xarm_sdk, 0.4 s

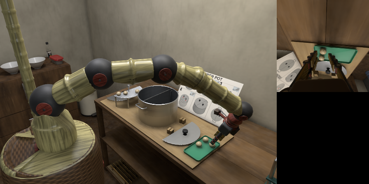R 791 -125 88, 3 45 -89, -95 -27 -17, 41. Base. Camera 51 -800 860, 36 81 -46, 91 -42 -3
arm.set_servo_cartesian([791.1, -125.3, 87.7, -169.1, 24.4, -69.4])
arm.set_gripper_position(266)
base.move(0.0, 0.0, 0.0)

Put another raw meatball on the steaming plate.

arm.set_servo_cartesian([791.1, -116.8, 68.9, -169.1, 24.4, -69.3])
base.move(-0.1, 0.0, 0.0)
